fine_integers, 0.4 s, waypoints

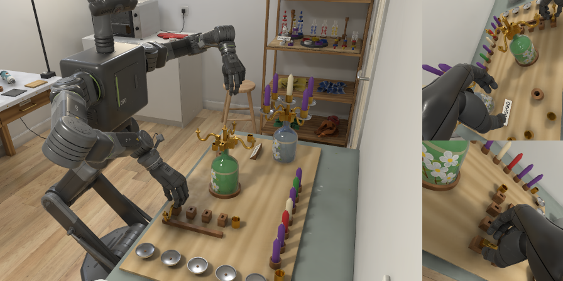R 341 -194 832, 0 0 -100, 100 0 0, 23, tips 15 28 125, 21 66 125, 4 66 126, -13 66 122, -27 69 110. L 379 258 1056, 0 0 -100, -64 76 0, 47, tips 14 -16 124, 24 -78 125, 6 -77 125, -10 -40 66, -21 -39 60. Base. Camera 805 -1046 1571, -32 82 -48, 93 36 -2
34062,-19405,83201,-22193,-22179,28,2251,1547,2847,12465,2085,6628,12533,367,6570,12554,-1295,6579,12195,-2734,6937,10965,37929,25756,105596,10770,-29508,3,4660,1440,-1584,12413,2370,-7753,12546,638,-7734,12536,-978,-4001,6613,-2113,-3893,5967,0,0,0

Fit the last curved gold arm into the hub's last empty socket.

34080,-19454,81697,-22224,-22161,21,707,1455,3636,12467,2084,5852,12535,368,5602,12560,-1296,5634,12199,-2736,6242,10892,37935,25727,105635,10769,-29505,6,4640,1447,-1595,12413,2402,-7797,12540,591,-7784,12538,-1004,-4066,6560,-2088,-3886,5972,-2,0,-2
